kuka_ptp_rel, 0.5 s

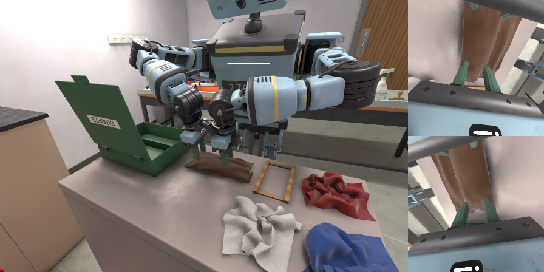R joints 127 19 -119 97 113 -69 -23, 440 -80 65, -24 0 -97, 97 0 -24, 35. L joints 111 16 -98 93 97 -84 -14, 437 26 64, -21 0 -98, -98 0 21, 35. Torso joints 416. Base. Camera 946 226 420, -78 -44 -44, -47 88 -5

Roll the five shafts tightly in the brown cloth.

R: PTP_REL {A1 5.78, A2 0.65, A3 -4.32, A4 17.98, A5 -16.42, A6 9.43, A7 20.85}
L: PTP_REL {A1 2.76, A2 4.03, A3 -4.05, A4 17.86, A5 -11.67, A6 4.69, A7 14.88}
